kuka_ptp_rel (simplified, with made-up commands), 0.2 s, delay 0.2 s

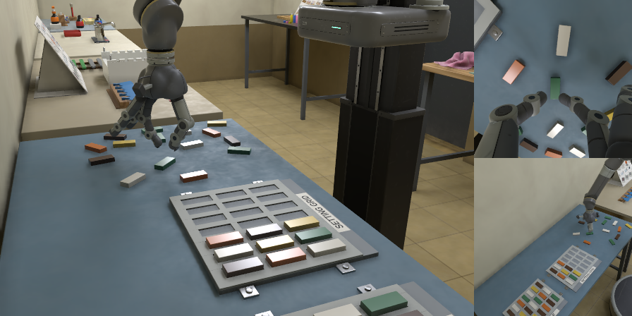R joints 12 48 14 108 -33 31 67, 571 -2 68, 0 -1 -100, 59 -80 1, 21, tips 0 -24 176, 30 122 159, 0 21 178, -30 124 158. Torso joints 916. Base. Camera 900 965 419, -44 -82 -37, -88 47 0

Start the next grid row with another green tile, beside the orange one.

PTP_REL {A1 -0.13, A2 0.70, A3 -0.18, A4 -0.56, A5 -0.15, A6 0.10, A7 -0.31}
GRIP(21.3)
